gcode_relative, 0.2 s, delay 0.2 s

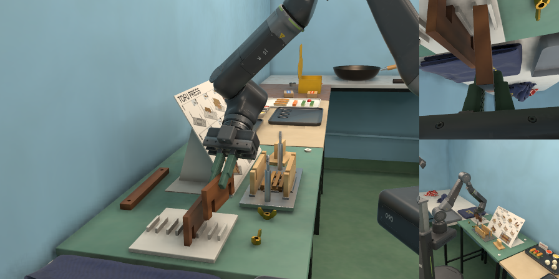R 534 -131 122, 45 60 -66, -80 61 0, 11. Base. Camera 698 679 438, -17 -95 -26, -98 19 -3

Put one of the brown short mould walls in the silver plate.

G91 G1 X-7.6 Y-12.5 Z12.8 A-2.9 B1.8 C-8.0 S0.3
